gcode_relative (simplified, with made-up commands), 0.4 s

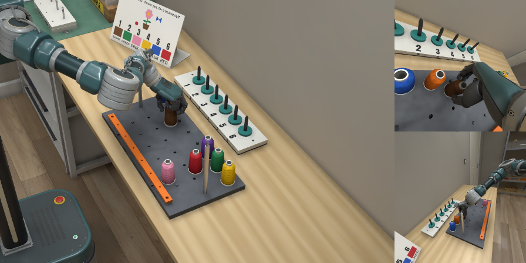R 507 -235 882, -1 1 -100, 84 -55 -1, 43, tips 15 18 124, 24 75 125, 6 76 125, -10 40 66, -21 39 60. Base. Camera -129 -1621 2140, 35 66 -67, 89 -45 2

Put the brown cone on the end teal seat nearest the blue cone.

G91 G1 X0.0 Y0.0 Z0.0 A0.0 B0.0 C0.0 S34.9
M100 (thumb) 0.1 1.5 -0.3
M100 (index) -0.4 -3.3 -0.3
M100 (middle) 0.0 -3.5 -0.3
